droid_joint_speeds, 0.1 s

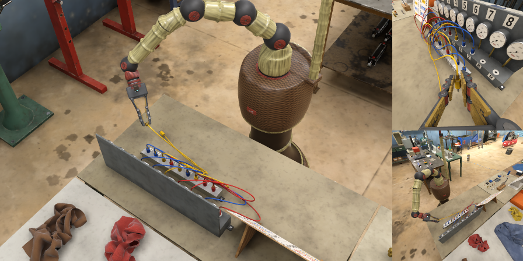R joints 39 46 20 69 49 67 49, 669 -271 156, 32 64 -70, 89 -46 -2, 17. Torso joints 280. Base. Camera 1506 978 1792, -44 -48 -76, -69 72 -6

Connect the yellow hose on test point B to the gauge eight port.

[0.13, 0.31, 0.14, -0.15, 1.27, 0.29, -0.37, 1.00, 0.000, 0.000, 0.000, 0.00]
